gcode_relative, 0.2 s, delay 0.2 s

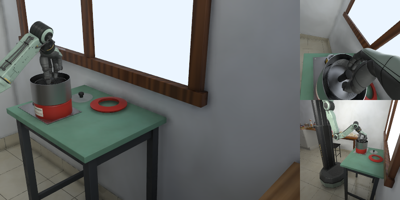R 511 190 171, 0 0 -100, 52 85 0, 56, tips 20 18 148, 30 93 150, 8 94 150, -13 49 79. Base. Camera 123 -1232 665, 50 77 -39, 84 -54 1

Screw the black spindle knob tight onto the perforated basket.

G91 G1 X0.0 Y0.0 Z0.0 A0.0 B0.0 C0.0 S43.6
M100 (thumb) 0.0 2.9 0.0
M100 (index) 0.0 -2.8 0.0
M100 (middle) 0.0 -4.0 0.0
